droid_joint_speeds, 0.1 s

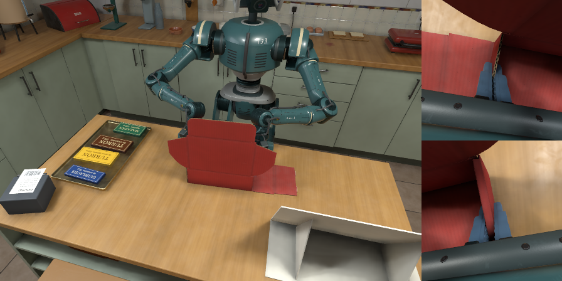R joints 64 29 -72 89 47 -78 51, 579 -116 44, 43 4 -90, 10 -100 0, 9. L joints 58 26 -62 89 42 -89 55, 569 125 51, 38 2 -92, 6 -100 0, 2. Torso joints 419. Base. Camera 1299 158 778, -75 -21 -63, -27 96 0

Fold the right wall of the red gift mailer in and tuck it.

[-0.07, 0.00, -0.02, -0.05, -0.06, 0.09, 0.01, 0.93, 0.00, 0.00, 0.00, -0.01, 0.00, 0.00, 0.00, 1.00, 0.000, 0.000, 0.000, 0.00]
